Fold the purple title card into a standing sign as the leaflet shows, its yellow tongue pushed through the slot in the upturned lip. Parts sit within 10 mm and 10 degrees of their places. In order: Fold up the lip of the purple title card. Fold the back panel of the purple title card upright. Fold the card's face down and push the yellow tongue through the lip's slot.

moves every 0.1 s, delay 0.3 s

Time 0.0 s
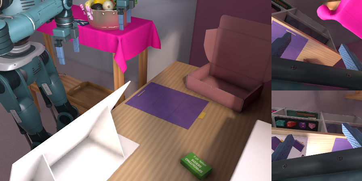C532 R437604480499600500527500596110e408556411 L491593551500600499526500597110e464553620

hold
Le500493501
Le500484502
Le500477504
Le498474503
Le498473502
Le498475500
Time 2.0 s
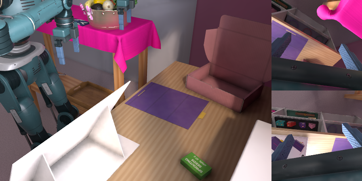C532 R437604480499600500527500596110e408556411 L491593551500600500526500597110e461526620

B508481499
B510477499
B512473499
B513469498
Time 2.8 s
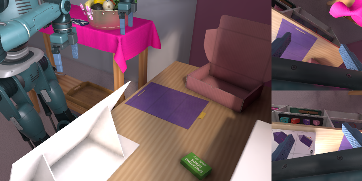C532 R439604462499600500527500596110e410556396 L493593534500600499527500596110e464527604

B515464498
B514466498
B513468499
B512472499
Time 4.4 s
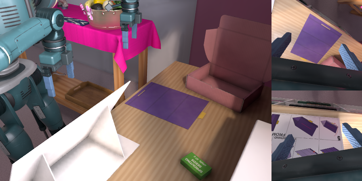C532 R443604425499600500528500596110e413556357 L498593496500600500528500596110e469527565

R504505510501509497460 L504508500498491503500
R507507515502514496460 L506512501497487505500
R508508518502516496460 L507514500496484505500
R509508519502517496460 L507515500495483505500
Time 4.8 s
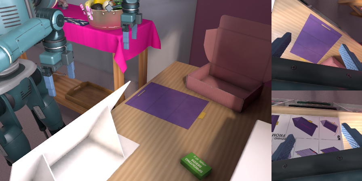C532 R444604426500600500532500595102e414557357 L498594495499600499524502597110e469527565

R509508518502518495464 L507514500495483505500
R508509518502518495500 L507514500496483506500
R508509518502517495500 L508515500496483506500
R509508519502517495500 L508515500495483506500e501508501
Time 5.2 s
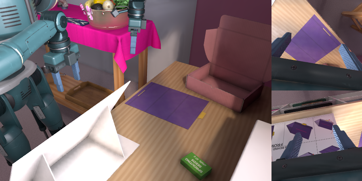C532 R447608434507600502554495584066e419560362 L501600496492599491500509600110e470531565

R509508519502518495500 L508515500495483505500
R508508518502518495500 L508514500496483505500
R508508518502517495500 L508515500496483506500
R508509518502517495500 L508514499495483505500
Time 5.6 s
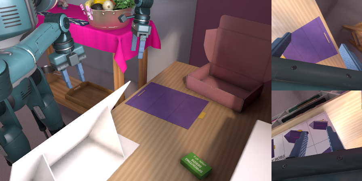C532 R451612442514599502573488567044e424564368 L505606495487597482474514595110e471535566

R508509518502517495500 L508515500495483505500
R508508518502517495500 L508514500496484505500
R509508518502518495500 L509514499496484506500
R509508517502518495500 L509514499496483506500
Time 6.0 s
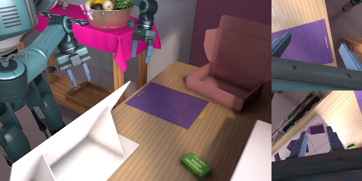C532 R454616449522598499587481546044e429568375 L508612495484595472449517584110e471540567

R508508517502517496500 L508515500495483505500
R507508517501517496500 L509515500495483505500e499507503
R507508518501517495500e510503524 L510514500496483505500
R508508518502517495500e511496523 L509514500496483505500
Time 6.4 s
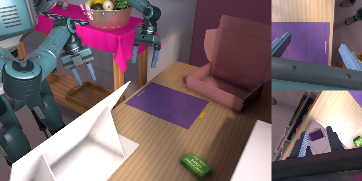C532 R458619457528596495594474521044e434573385 L512619495484591462428516568110e471545567

R508508517502518495500e512493523 L509514500495483505500
R507509517502518495500e511494524 L509514500495483506500
R508508518502517495500e510493525 L510514500496483506500
R508508518502517495500e508494526 L510514500496483505500
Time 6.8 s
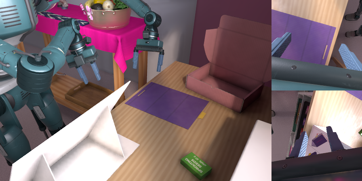C532 R462623464532594489594467495044e438574395 L516625495488587452412514546110e471548568

R507508517502517495500e506498527 L509515500496483505500
R507508517502517495500e504501526 L510514501496483505500
R507508517502517496500e504498526 L509514500496484505500
R505506514501514497500e503498522 L508511500496487504500
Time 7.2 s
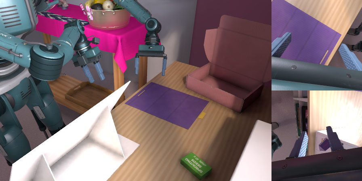C532 R465627472535592482587461470044e442572406 L520631495494583444403508522110e470553568

R504504510501510497500 L506508500497490503500
L503504501
L501501500
R500500500 L500500500500500500500
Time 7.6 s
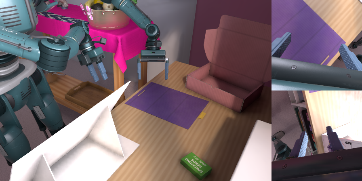C532 R468629478536590475576457451044e444571417 L524636495501579439400501500110e470558568

R500500500500500500500
R500501500 L501502501500500500460
R502503501 L505509504500500500460
R503506502 L510518507500500500462
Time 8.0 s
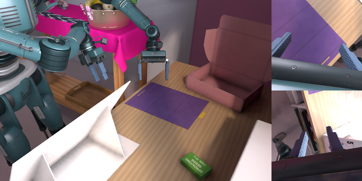C532 R468630479536590475574456449044e444572419 L524637495502579439400500497110e470558568

R504508504 L514526510
R505510504 L516531511
R505510505 L516533511
R504510505 L514533510
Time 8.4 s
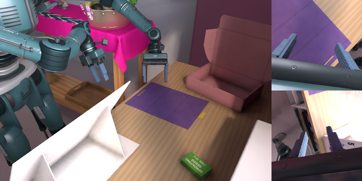C532 R469632480536590475574456449044e444572419 L528642497502579438400500497083e470562566

R504511505 L508528507
R505511504 L504522503
R504508503 L502519501e496519481
R503505502 L500517499e496517483
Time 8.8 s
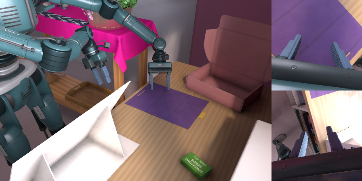C532 R471636482536590475574456449044e443574422 L534656502501579438400500497067e471574556

R502503501 L494511496
L487510490
L476510480
L467510473
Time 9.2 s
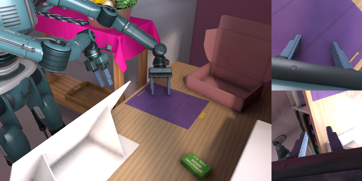C532 R472639483536590475574456449044e443575424 L534662502502578438400500497067e470581548

L463510470
L462510469
L462510470
L462510471
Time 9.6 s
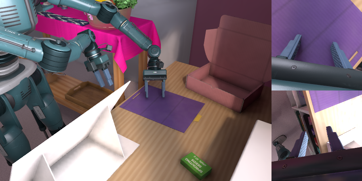C532 R472639483536590475574456449044e443575424 L526661494502578438400500496067e468579556

L461510470e504495497
L461510472e505493495
L466510477e505495493
L474510482
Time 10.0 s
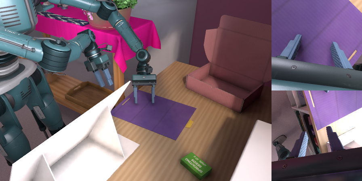C532 R472639483536590475574456449044e443575424 L513662483503579438400501496067e468576560

L483510490
L489510496
hold
L493510499
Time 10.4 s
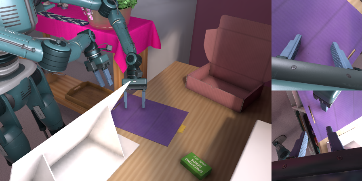C532 R472639483536590475574456449044e443575424 L503662474502579438400500497067e470572558

R499500499 L492510500
R497499495500497500500 L487510503
R494499491500494500500 L483510506
R493498490500493500500 L485510507
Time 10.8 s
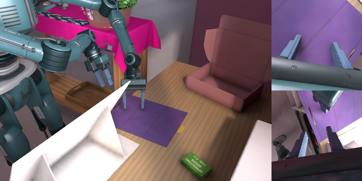C532 R472639483536590475574456449044e443575424 L502662474502578438400501497067e470572558

R493498492500494500500
R496499495
hold
hold
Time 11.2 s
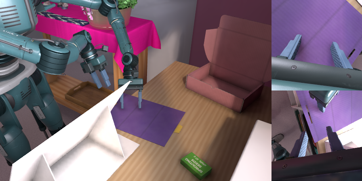C532 R469638479538590478578456455044e443575419 L499662474503578437400501496067e470571560

L493510504
hold
hold
R501500501
R502500501
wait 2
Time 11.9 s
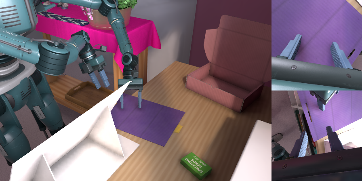C532 R469638479538590479578456456044e443574417 L499662474503578437400501496067e470571560

hold
R500510497
R500521494499499499500
R500531490499499497500
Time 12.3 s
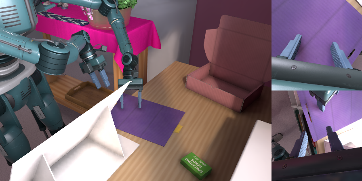C532 R469638479538590479578456456044e443574417 L499662474503578437400501496067e470571560

R501537489499500497500
R502539488498500498500
R504538489499499498500
R506534489499499498500
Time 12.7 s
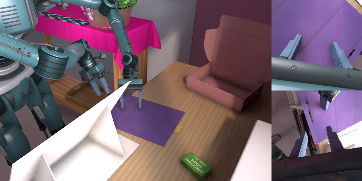C532 R469648476541588478578453457044e442577417 L499662474503578437400501496067e470571560

R509528490
R511518493500500499500
R511510494
R507508496
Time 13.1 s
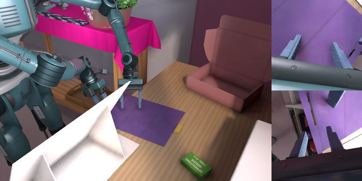C532 R471664471544587476577450459044e438584416 L499662474503578437400501496067e470571560

R503508498
R501506500
R501505500
hold
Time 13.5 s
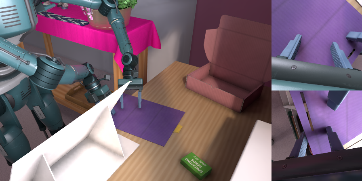C532 R474668468544586476576449459044e437586416 L499662474503578437400501496067e470571560

hold
R498497501501500502488
R496489502
R498484502
R502482499
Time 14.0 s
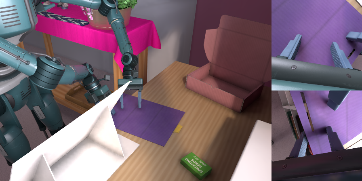C532 R474668468545586475575449459044e437586417 L499662474503578437400501496067e470571560

R506484497
R509487496501500501500
R510491495501500502500
R512494494501500502500
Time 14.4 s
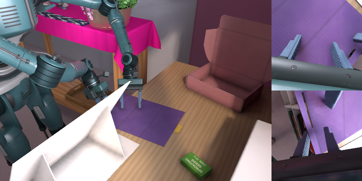C532 R473663469543587476577451459033e438584415 L499662474503578437400501496067e470571560

R514496493
R515498493501500500500
R513502493501501501500
R512505493501501502500
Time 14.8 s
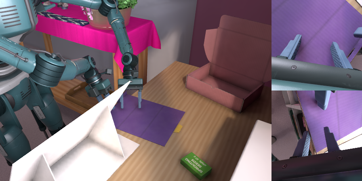C532 R476660467540589478578454458033e439581413 L499662474503578437400500496067e470571560

R509508495
R505509497500500501500
R503509498
R502508499
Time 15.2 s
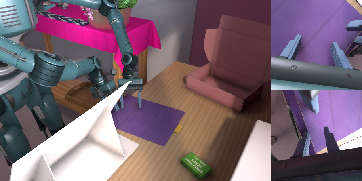C532 R480661465538590480579457457033e440581411 L499662474503578437400501496067e470571560

hold
R502507499500500500500
hold
hold
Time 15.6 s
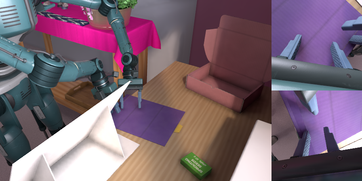C532 R481662465537591480580458457032e439581412 L499662474503578437400501496067e470571560

R499502500500500500500
R495498502501500501497
R489497506502500504500
R485497508503500506500 L494508505502502501540
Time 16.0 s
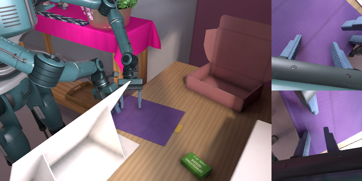C532 R481663465537591480580458457032e439581411 L499662474503578437400501496067e470571560

R483501509505500510500 L497499507502502501540
R485506508507500515489 L503488511502501501539
R491508505509500517500 L518479518501497504500
R498509501509500516493 L525477524501495508500
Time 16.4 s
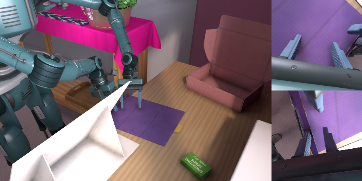C532 R477661467532593483582464456029e439581410 L499662474503578437400500496071e470571560

R501508500508499514500 L523480524501493512500
R500506500506499511487 L515482520500492515500
R500503500504500506500 L509484516500492515500
L506485514501491515500e502491501
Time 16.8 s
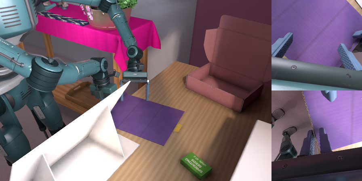C532 R473664469510599494587488453013e438583409 L504655482499579439400494493108e469567565

R500502500 L503486512501491516500
R499500500 L502488511501491516500
R499493500 L501489510501491515500
R498483501500500500500 L500489509501491515500
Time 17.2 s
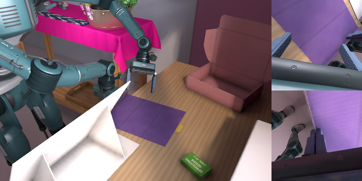C532 R473665469500600500588500453001e437584409 L509647489489578438406472481110e469565567

R494470504501499502500 L499490509500491515500
R489461507502498505500 L498491508500491516500
R484458511504498507500 L497493508501491516500
R480460513504498508500 L497495507501492515500
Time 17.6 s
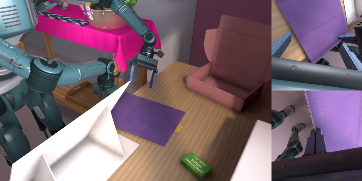C532 R473662469500600500588500453001e438582408 L510642494479575437418452469110e469563567

R481467512503497508500 L497500506500493512500
R484476510503497507500 L498505504500495509500
R491488506 L499505502500497506500
R497496502
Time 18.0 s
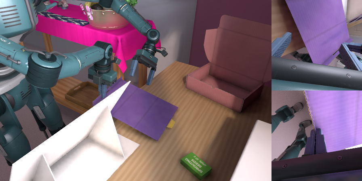C532 R467645473491599505589510455001e440576404 L509638497471570434436435459110e469563567

hold
hold
hold
B501503497
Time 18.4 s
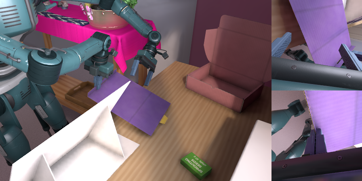C532 R462638476485599507589517458001e441575404 L508640498468567433445429456110e469565566

B502507491
B504512483
B505517477
B507522471
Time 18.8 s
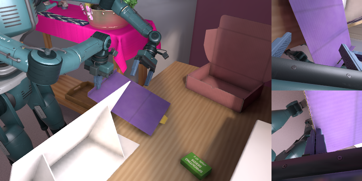C532 R463638476485599507589517457001e441575405 L509640498468567433445429456110e469565566

B508526466
B510529462
B511532458
B511534454
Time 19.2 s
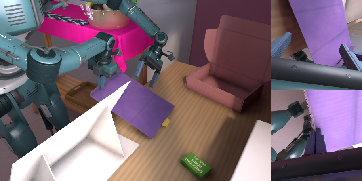C532 R467638477485599509585517451001e440575406 L514640495463567436441429461110e479565566

B512536452
B512537451
B512537451
B512536452
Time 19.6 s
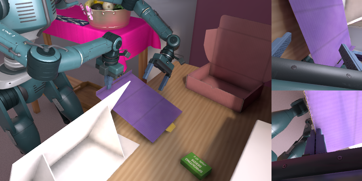C532 R474638477486599510578517440001e439575410 L524640489454567441437429469110e497565564

B512534454
B511532457
B510530460
B509527465
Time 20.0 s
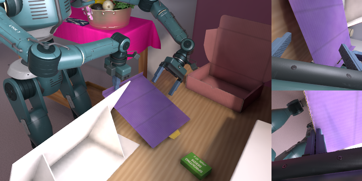C532 R483638476488599512569517429001e438575415 L534640480446567448433429478110e518565558

B508523470
B506518475
B504513481
B502509488
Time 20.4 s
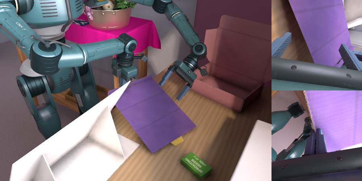C532 R490638474489599513560517422001e438575419 L540640473441567455431429486110e535565551

hold
hold
hold
hold
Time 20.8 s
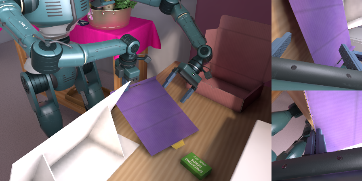C532 R492638473490599514556517419001e438575421 L543640469439567458430429489110e542565547

hold
L499511498
L495520495e495517492
L487522490e494518492
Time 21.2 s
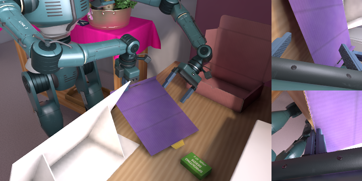C532 R492638473490599514556517419001e438575421 L543640469439567458430429489110e542565547

L482518487
L478512485
R500502500 L480507487499501499500
R501515500499500499500 L486502496496505497500
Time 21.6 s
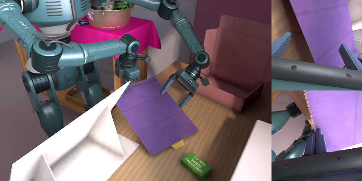C532 R492638473490599514556517419001e438574421 L539647466439567458431429489110e541570545

R502530500497500498500 L493499505492509496492
R502541501496500497500 L498499511490511495500
R502545500496500497500 L499501512489513495478
R501542500496500497500 L499502511488513496500
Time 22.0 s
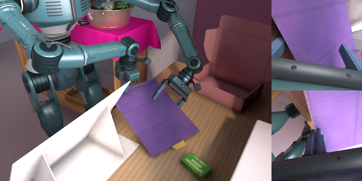C532 R492642473491599513556516419001e438576422 L532650462438567458428431496110e540572543

R501534500497500497500 L500502510488513496479
R500523500498500499500 L501502509487513496500
R500514501 L502501507487513496478
R499508501501500503500 L503502506487512496500
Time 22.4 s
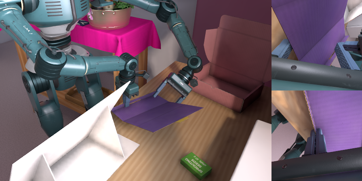C532 R492660473496600507557508418000e437583426 L532650467436564458425437520084e539574547

R499503500504499504500 L504501505488512496479
R499503500506500505500 L504502504488512496500
R500503500508500506500 L504501502487511496479
R500503500508500506500 L504501502487511497500
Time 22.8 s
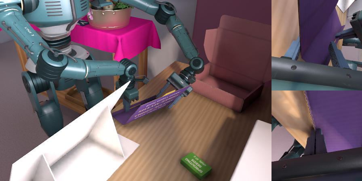C532 R493665473496600506557508418001e437586429 L533651471432560459427448545053e538577548

R500503500508501506500 L503501502487511497479
R500502499507501505500 L503501501487510496500
R499502500506501503500 L502501501487510496500
L503502500490509497500
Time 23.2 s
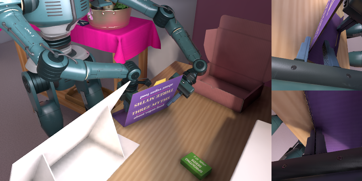C532 R493665473488598516557520420000e437586430 L535652472428556459434463566024e537580545

R499503500502501501500 L503502498494507499500
hold
L501500498
L501500500500500500500
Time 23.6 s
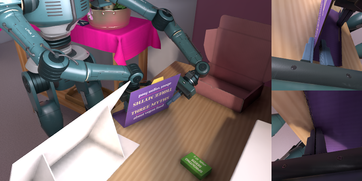C532 R493665473484596521556526421000e438587431 L536652472425553460443478579013e535583542

L501500500500500500486
hold
hold
hold
